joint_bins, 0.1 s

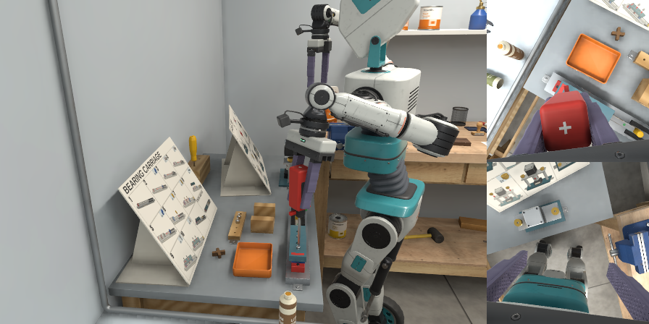R joints 140 20 -92 97 -41 98 -99, 302 -37 387, 0 0 -100, 0 -100 0, 128. L joints 93 145 -71 116 -90 100 -147, 67 631 202, 9 18 -98, 89 -46 -1, 42. Torso joints 385. Base. Camera -289 1432 623, 51 -79 -34, -84 -54 -2

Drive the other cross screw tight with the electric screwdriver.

128 128 128 128 128 128 128 255 128 129 127 129 128 127 128 64 128 128 128 128
